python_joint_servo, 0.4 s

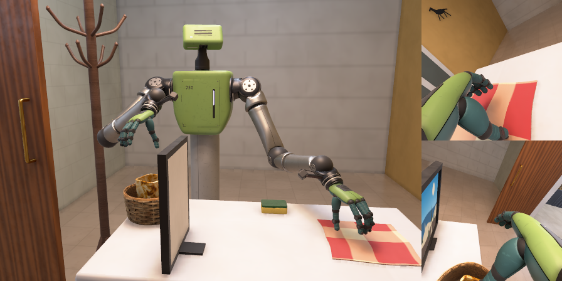R joints 51 27 -46 119 12 -102 77, 577 -113 1076, 34 16 -93, 88 -42 25, 96, tips 15 -21 118, 21 115 119, 4 115 120, -12 116 116, -28 112 97. L joints 24 22 17 73 5 -47 15, 648 552 852, 31 10 -95, -79 -53 -31, 80, tips 15 1 124, 21 -95 125, 4 -95 125, -12 -95 121, -28 -96 107. Camera 1624 281 1305, -97 -15 -19, -15 99 -1
right.servo_j([0.884, 0.471, -0.806, 2.074, 0.210, -1.778, 1.344])
right.gripper.move(0.096)
right.move_thumb(0.015, -0.021, 0.118)
right.move_index(0.021, 0.115, 0.119)
right.move_middle(0.004, 0.115, 0.120)
right.move_ring(-0.012, 0.116, 0.116)
right.move_little(-0.028, 0.112, 0.097)
left.servo_j([0.414, 0.385, 0.296, 1.267, 0.087, -0.824, 0.260])
left.gripper.move(0.080)
left.move_thumb(0.015, 0.001, 0.124)
left.move_index(0.021, -0.095, 0.125)
left.move_middle(0.004, -0.095, 0.125)
left.move_ring(-0.012, -0.095, 0.121)
left.move_little(-0.028, -0.096, 0.107)

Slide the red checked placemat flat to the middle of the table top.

right.move_ring(-0.013, 0.115, 0.117)
right.move_little(-0.028, 0.113, 0.096)
left.servo_j([0.421, 0.370, 0.306, 1.226, 0.055, -0.773, 0.286])
left.gripper.move(0.081)
left.move_thumb(0.015, 0.001, 0.125)
left.move_index(0.021, -0.095, 0.126)
left.move_ring(-0.012, -0.095, 0.122)
